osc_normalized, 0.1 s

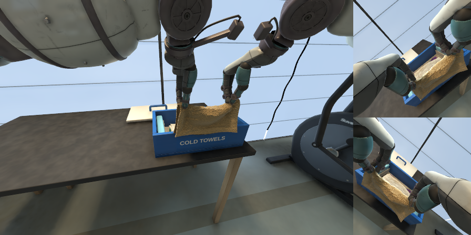R 632 -293 259, -1 -1 -100, 99 13 -1, 0, tips 21 56 150, 29 67 153, 6 69 153. L 636 -119 259, -1 0 -100, -98 18 1, 0, tips 23 -53 151, 30 -73 154, 5 -71 153. Base. Head -11 29. Camera 275 -18 407, 86 -17 -48, -20 -98 0

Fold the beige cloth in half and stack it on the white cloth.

[0.040, -0.008, 0.000, -0.001, -0.005, -0.007, 1.00, 0.000, 0.000, 0.000, 0.000, 0.000, 0.000, 0.000, 0.000, 0.000, 0.038, -0.012, 0.002, 0.000, 0.000, 0.000, 1.00, 0.000, 0.000, 0.000, 0.000, 0.000, 0.000, 0.000, 0.000, 0.000, 0.000, 0.000, 0.000, 0.000, 0.000]
